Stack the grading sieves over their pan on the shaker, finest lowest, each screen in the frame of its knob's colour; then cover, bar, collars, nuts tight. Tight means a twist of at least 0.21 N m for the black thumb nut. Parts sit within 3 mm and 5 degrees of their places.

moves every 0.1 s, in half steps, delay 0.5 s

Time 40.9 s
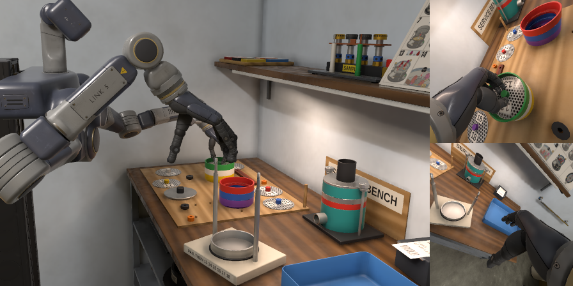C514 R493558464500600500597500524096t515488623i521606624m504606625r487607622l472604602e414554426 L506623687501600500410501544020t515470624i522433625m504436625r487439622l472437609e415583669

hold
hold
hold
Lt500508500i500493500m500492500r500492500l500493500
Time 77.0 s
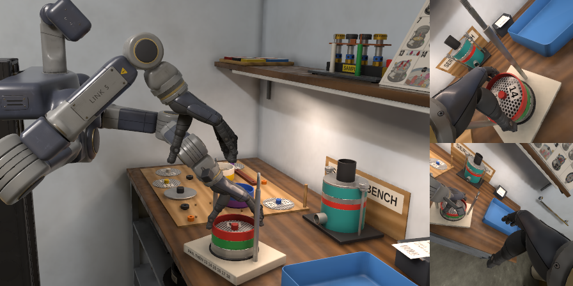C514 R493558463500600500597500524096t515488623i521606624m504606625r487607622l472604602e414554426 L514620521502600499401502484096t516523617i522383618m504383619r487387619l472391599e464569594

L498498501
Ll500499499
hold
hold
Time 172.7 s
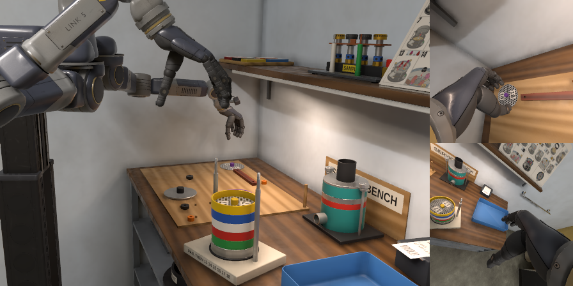C514 R489528454500600500600500508096t515488623i521606624m504606625r487607622l472604602e405524429 L522602711500600500429500429050t515486624i521421625m504421625r487420621l472418610e426546679

hold
R497502500 L499502498
R497514500e503514500 L499512498e500508500
R499528498e503530500 L499528498e500524503
R499540498e503540500 L497540500e498540501
R497548500e500548500 L497548500e500548500
R497552500e500552500 L497552500e500550497
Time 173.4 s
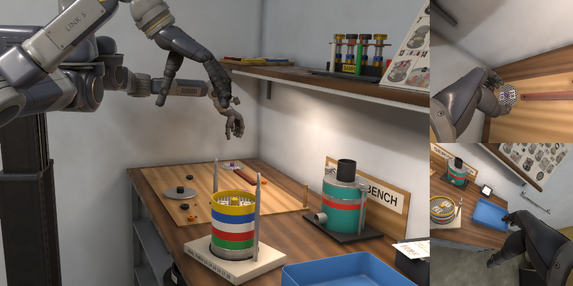C514 R489528454500600500600500508096t515488623i521606624m504606625r487607622l472604602e405524429 L522602711500600500429500429050t515486624i521421625m504421625r487420621l472418610e425546679

R497546500e500546500 L497546500e502544499
R497542500e500542500 L499540498e502542499
R497540500e502540499 L499538498e500540500
R499538498e503540500 L499538498e500540500
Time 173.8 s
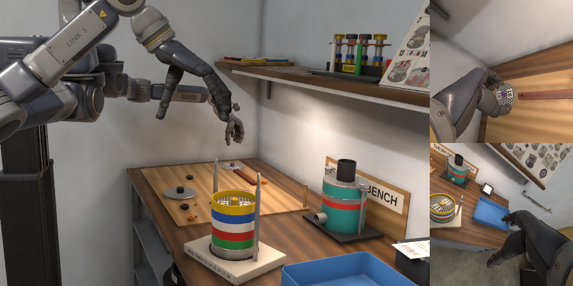C514 R489537454500600500600500508096t515488623i521606624m504606625r487607622l472604602e405533429 L522611710500600500429500429050t515486624i521421625m504421625r487420621l472418610e425554679

R499542498e502542499 L498540501e500544500
R497542500e500542500 L498542501e500544500
R497536500e503538500 L499536498e500540500
R497522500e504528499 L499522498e498530501
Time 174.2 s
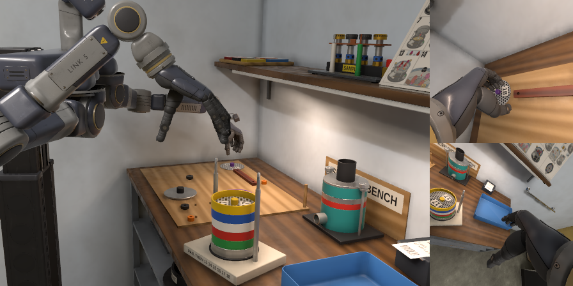C514 R489547454500600500600500508096t515488623i521606624m504606625r487607622l472604602e405543429 L522622710500600500429500429050t515486624i521421625m504421625r487420621l472418610e425564679

R497508500 L497508500
hold
hold
hold
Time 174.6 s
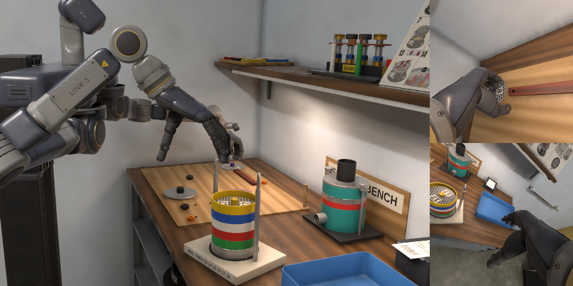C514 R489556454500600500600500508096t515488623i521606624m504606625r487607622l472604602e405550429 L522630710500600500429500429050t515486624i521421625m504421625r487420621l472418610e425571679

hold
L499492521500494500500t500495500i500504500m500505500r500504500l500503500
L500486547500488500500i500505500r500505500
L500488572502484499500t500495500i500505500m500505500r500505500l500503500
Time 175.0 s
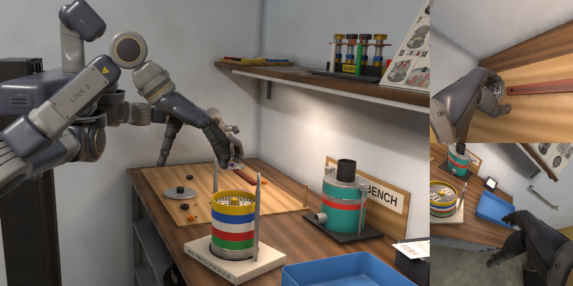C514 R489557454500600500600500508096t515488623i521606624m504606625r487607622l472604602e406554429 L522632710500600500429500429050t515486624i521421625m504421625r487420621l472418610e425575679

L499496587500480497500t500494499m500502499l500504500
L497502572499482498500t500498500m500501500l500502500
L498502551500488500500t500494499i500504500m500502500l500502500
L499500527t500501500i499500500m500500501e518492493
Li500499500
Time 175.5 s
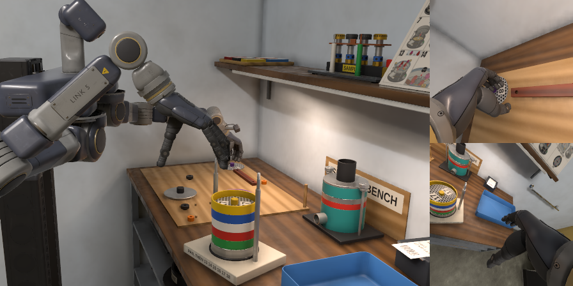C514 R489557454500600500600500508096t515488623i521606624m504606625r487607622l472604602e406554429 L522630715499600500432500426043t515482625i521424625m504425625r487423621l472420610e427574679

L497498500502498499500m500499500
hold
hold
L499518498t500498500i500503500m500503500r500503500l500503500
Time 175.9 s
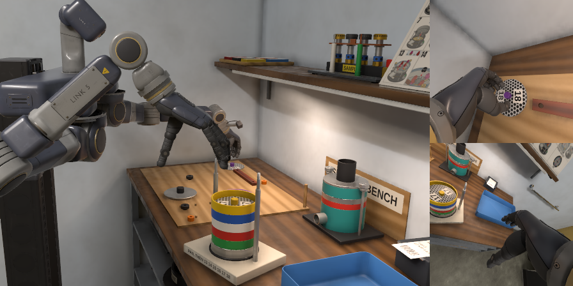C514 R489557454500600500600500508096t515488623i521606624m504606625r487607622l472604602e405554429 L522631732500600499442499418033t515477624i521428625m504428625r487426621l472424610e436573677

L499534498t500494499m500502499
L497538497t500498500m500502500
L497532497t500494499i500504499m500502499
L497520497501502502500t500501501i500501500m500501500
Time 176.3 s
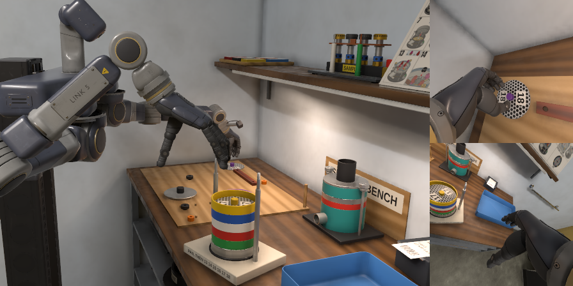C514 R489557454500600500600500508096t515488623i521606624m504606625r487607622l472604602e405554429 L522630732500600500443500418037t515479624i521427625m504427626r487426621l472424610e435573677

Lt500496500i500503500m500501500
L499498498500500500500t500503501i500498501m500500501
Li500498500
Li500498500
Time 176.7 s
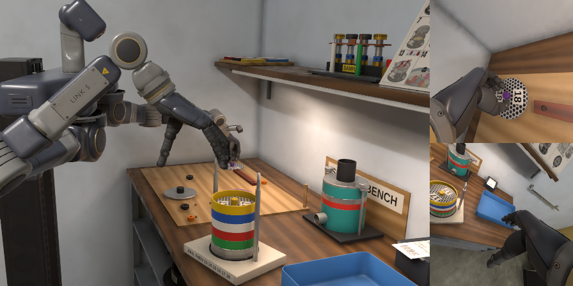C514 R489557454500600500600500508096t515488623i521606624m504606625r487607622l472604602e405554429 L522636732500600500443500418031t515475624i521429625m504429625r487429621l472427610e436576676

L498498501
hold
hold
Lt500495500i500504500m500505500r500504500l501504500
Lt500489500i500511500m500506500r500511500l501511500
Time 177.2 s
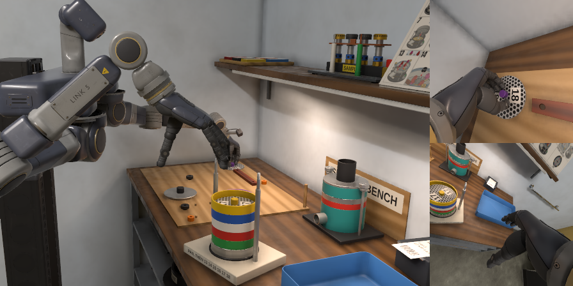C514 R489557454500600500600500508096t515488623i521606624m504606625r487607622l472604602e405554429 L522639732500600500443500418031t515476624i521430625m504430626r487429621l472427610e437577675

Lt500495500i500508500m500506500
Lt500495500i500506500m500506500r500505500
Lt500496499i500502499m500501499r500504500l500504499
Lt501489496i500505498m500501498
Lt501489496m500501499
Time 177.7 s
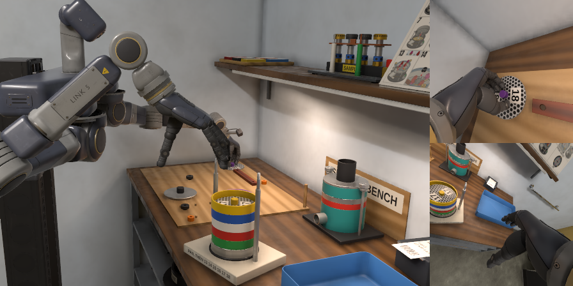C514 R489557454500600500600500508096t515488623i521606624m504606625r487607622l472604602e405554429 L522639732500600500443500418029t515475625i521431625m504431626r487430621l472428610e437577675

Lt501491497i499506498
L499496498t502490497i499508497m500502499
Lt502487496i499510497m500503499
L497492500t502486496
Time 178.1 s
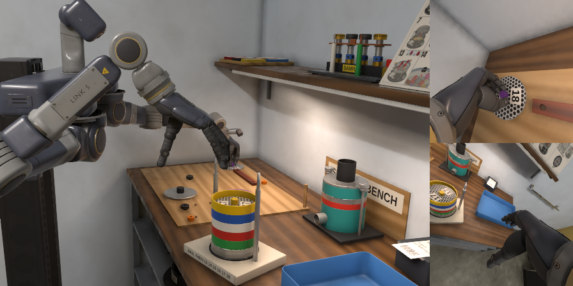C514 R489557454500600500600500508096t515488623i521606624m504606625r487607622l472604602e405554429 L522639732500600500443500418015t515469625i521438626m504438625r487440622l473438609e437577675

L497488500i499510497m501503499r500501500l500501500
L499474498i499511497m501504499
L501462494t502486495i499512496m500505498r500502500l500502500
L506462479500508500500
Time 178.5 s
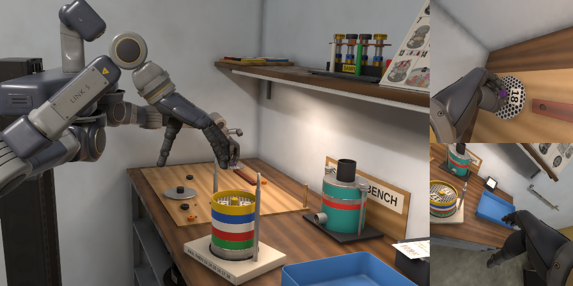C514 R489557454500600500600500508096t515488623i521606624m504606625r487607622l472604602e405554429 L522639732500600500443500418013t515466623i521438625m504438625r487442621l473440609e437577675

L515472462500518500500e489486506
L525482436500526500500e488494505
L533488414500532500500t503484494i500512496e491502502
L535492401500534500500t503481493i500514495m501505498e496502501
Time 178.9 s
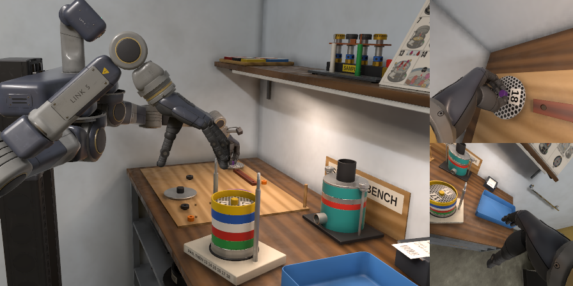C514 R489557454500600500600500508096t515488623i521606624m504606625r487607622l472604602e405554429 L522635732500600500443500418012t515465624i521438625m504438625r487443621l473441609e436575676

L531492396499532498500e496502501
L526492396499528498500t503481493m501506498e500504500
L520492395500524500500e502500499
L516492394498520501500t503482494
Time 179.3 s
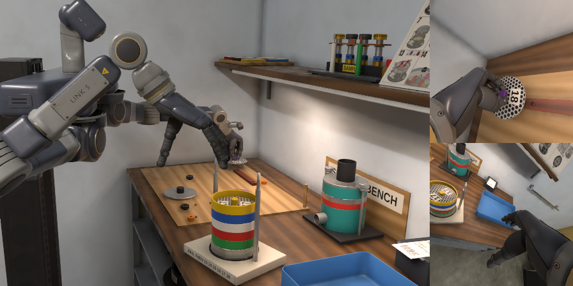C514 R489557454500600500600500508096t515488623i521606624m504606625r487607622l472604602e405554429 L526630724500600500433500426012t514465624i521438625m503439624r487444621l473442609e434574677

L510490393498514501500
L505490392500508500500t503483494i499513496e510498497
L498490393500504500500t503484495e510496497
L492490393499500498500t503485495i498512496m500505498e518500493
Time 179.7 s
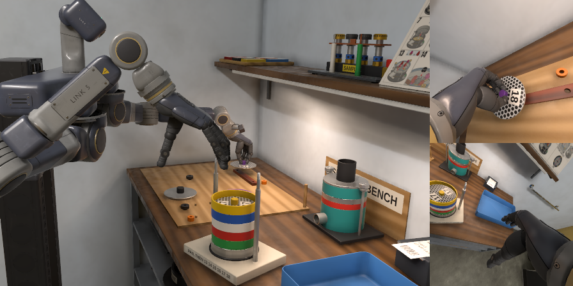C514 R489558454500600500600500508096t515488623i521606624m504606625r487607622l472604602e405554429 L533629701500600500417501444011t515465623i522438625m504439625r487444621l473442609e433574677

R497500500 L486494392500494500500t503486495i498511496e524498491
L480494394498488501500t502487495m500504498e531498487
L476492395498484501500t502488496i500510497e537504482
L469496396500478500500e542506478
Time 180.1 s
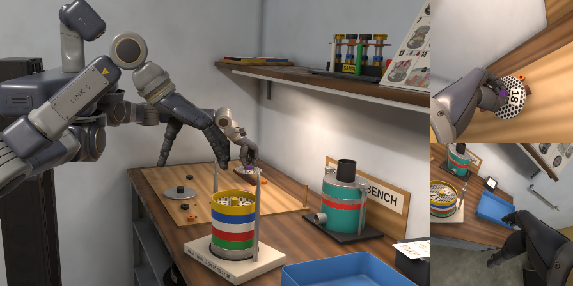C514 R489558454500600500600500508096t515488623i521606624m504606625r487607622l472604602e405554429 L536627675500600501411500454011t515465624i522439625m504439625r487444621l473442609e435574677

L463496398500474500500t502485495i499511496e551506471
L460496401498470501500e557504466
L459498407498468501500e562508456
L466498427500474500500t503484495m500505498
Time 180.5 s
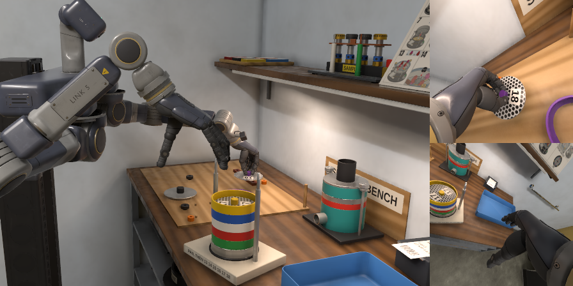C514 R489558454500600500600500508096t515488623i521606624m504606625r487607622l472604602e405554429 L533625651500600500414500448012t515466624i521439625m504439624r487444621l473442609e441574674

L473498452500480500500i500512496
L484498477
L495500494498496501500i499512496
hold
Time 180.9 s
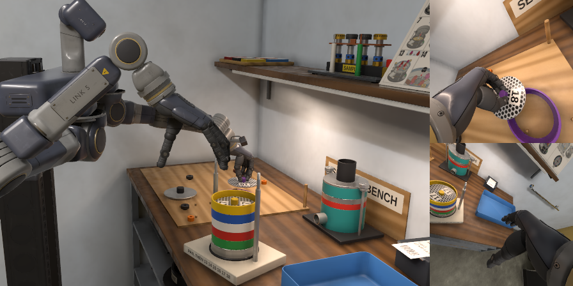C514 R489558454500600500600500508096t515488623i521606624m504606625r487607622l472604602e405554429 L526625631500600500425500434012t515466624i521439625m504439624r487444621l473442609e450575669

L498500501
Lt502486495i499511496
hold
hold
